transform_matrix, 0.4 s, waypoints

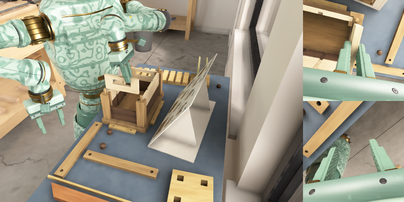R 421 -362 155, 0 -1 -100, -1 -100 1, 56. L 477 -64 251, 18 11 -98, 50 -87 -1, 11. Base. Camera 1066 -485 682, -59 54 -60, 67 74 0
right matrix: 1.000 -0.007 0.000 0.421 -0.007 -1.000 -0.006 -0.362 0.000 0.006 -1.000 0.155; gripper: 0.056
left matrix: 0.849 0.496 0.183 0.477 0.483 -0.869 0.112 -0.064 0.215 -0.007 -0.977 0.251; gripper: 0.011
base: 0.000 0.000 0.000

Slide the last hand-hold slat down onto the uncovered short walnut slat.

right matrix: 1.000 -0.007 0.000 0.421 -0.007 -1.000 -0.007 -0.362 0.000 0.007 -1.000 0.155
left matrix: 0.849 0.496 0.182 0.475 0.483 -0.868 0.112 -0.064 0.214 -0.007 -0.977 0.217; gripper: 0.000
